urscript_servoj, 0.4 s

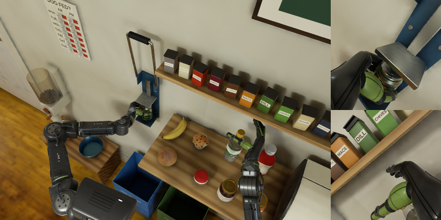R joints 77 58 -35 103 56 -44 101, 579 -248 1376, 58 81 -6, 80 -54 26, 96, tips 15 -12 123, 21 106 124, 4 106 125, -13 107 122, -28 104 102. L joints 102 54 -107 106 26 -59 158, 647 252 1080, 75 -45 -48, -52 -86 0, 58, tips 16 -10 124, 21 -83 125, 5 -84 125, -12 -84 122, -27 -80 109. Torso joints 409. Camera -53 -260 2226, 52 29 -80, 51 -86 2
servoj([1.3372, 1.0045, -0.6036, 1.8037, 0.9861, -0.7632, 1.7578]) # right
rq_move(0) # right
set_thumb([0.015, -0.012, 0.123]) # right
set_index([0.021, 0.106, 0.124]) # right
set_middle([0.004, 0.106, 0.125]) # right
set_ring([-0.013, 0.107, 0.122]) # right
set_little([-0.028, 0.104, 0.102]) # right
servoj([1.7776, 0.9459, -1.8590, 1.8486, 0.4546, -1.0303, 2.7587]) # left
rq_move(100) # left
set_thumb([0.016, -0.010, 0.124]) # left
set_index([0.021, -0.083, 0.125]) # left
set_middle([0.005, -0.084, 0.125]) # left
set_ring([-0.012, -0.084, 0.122]) # left
set_little([-0.027, -0.080, 0.109]) # left
set_torso([0.409])

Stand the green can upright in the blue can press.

servoj([1.7776, 0.9473, -1.8593, 1.8480, 0.4553, -1.0283, 2.7583]) # left
rq_move(85) # left
set_thumb([0.017, -0.006, 0.124]) # left
set_index([0.021, -0.087, 0.125]) # left
set_middle([0.004, -0.089, 0.126]) # left
set_ring([-0.012, -0.088, 0.122]) # left
set_little([-0.027, -0.084, 0.109]) # left
